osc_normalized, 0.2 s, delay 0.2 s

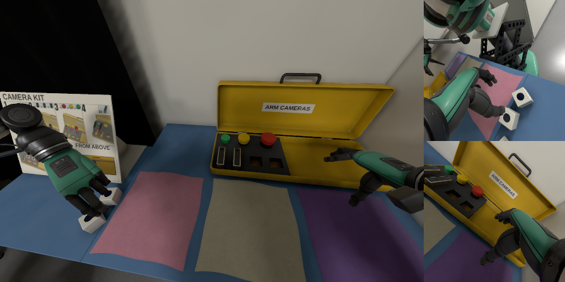R 438 -287 868, 21 5 -98, 96 15 21, 96, tips 15 -12 123, 21 106 124, 4 106 125, -13 107 122, -28 104 102. L 305 344 859, 0 -1 -100, 53 85 -1, 61, tips 15 -9 125, 24 -85 126, 6 -85 126, -10 -40 66, -22 -39 59. Base. Head 8 30. Camera 190 13 1208, 72 12 -68, 14 -99 -3

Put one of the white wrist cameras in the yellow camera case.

[0.000, 0.000, 0.000, 0.000, 0.000, 0.000, -1.00, 0.000, 0.000, 0.000, 0.000, 0.000, 0.000, 0.000, 0.000, 0.000, 0.000, 0.000, 0.000, 0.000, 0.000, 0.000, -0.046, 0.070, -0.063, 0.000, 0.000, 0.000, -0.26, 0.000, 0.000, 0.000, 0.000, 0.000, 0.000, 0.000, 0.000, 0.000, 0.000, 0.000, 0.000, 0.000, 0.000, 0.000, 0.000, 0.000, 0.000, 0.000, 0.000]
